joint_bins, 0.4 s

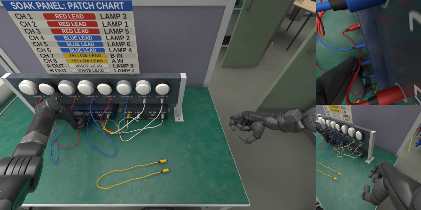R joints 55 90 -70 120 107 -38 10, 346 -280 1029, -20 46 -86, 95 31 -6, 13, tips 17 27 106, 17 67 108, 6 44 74, -10 40 66, -21 39 59. L joints 38 29 -7 45 53 -76 92, 571 372 839, 41 -79 -45, 8 -47 88, 0, tips 15 -36 106, 18 -57 108, 7 -46 63, -10 -43 55, -22 -42 51. Torso joints 393. Base. Head 0 47. Camera 67 0 1485, 68 0 -73, 0 -100 0

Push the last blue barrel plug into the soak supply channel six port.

128 128 128 128 128 128 128 34 128 128 128 128 128 128 128 128 128 128 128 128 128 128 128 121 130 130 137 129 127 131 0 127 130 130 127 125 130 128 128 129 128 129 129 128 128 129 128 128 128 128 128 128
